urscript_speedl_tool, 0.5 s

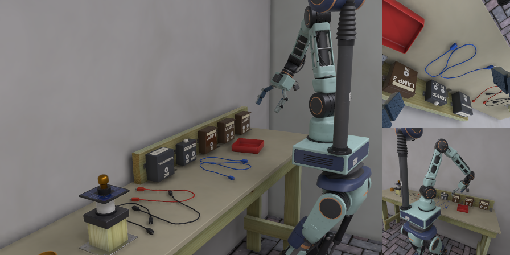R 351 454 2040, -55 81 -20, 46 10 -88, 138. Base. Camera 704, -1 26 97, 100 3 0

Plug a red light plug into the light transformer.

speedl(in_tool([-0.113, -0.044, 0.175, -0.43, 0.42, -1.18]), a=5)
rq_move(0)
set_base([0.000, 0.000, 0.000])
